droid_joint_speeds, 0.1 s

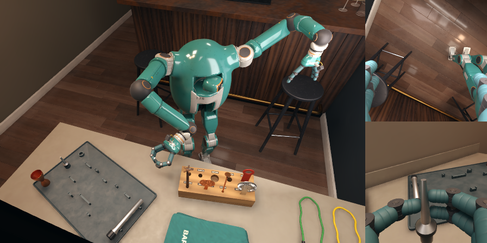R joints 107 52 -121 110 -138 107 57, 532 -359 166, 54 -81 -22, -84 -54 -6, 5, tips 0 -13 129, 12 9 130, -12 10 131. L joints 68 126 -45 112 -58 100 -77, 259 479 309, 0 0 -100, 0 -100 0, 126, tips 0 75 145, 12 -74 147, -12 -74 147. Torso joints 485. Base. Camera 1059 -322 1048, -64 12 -76, 19 98 -1

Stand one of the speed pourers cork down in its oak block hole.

[0.37, -0.64, -0.34, -0.06, -0.04, -0.14, 0.08, 1.00, 0.000, 0.000, 0.000, 0.000, 0.000, 0.000, 0.000, 0.000, 0.000, 0.01, 0.02, -0.01, 0.00, 0.01, -0.01, -0.02, 0.00, 0.000, 0.000, 0.000, 0.000, 0.000, 0.000, 0.000, 0.000, 0.000, -0.002, 0.000, 0.000, 0.00]
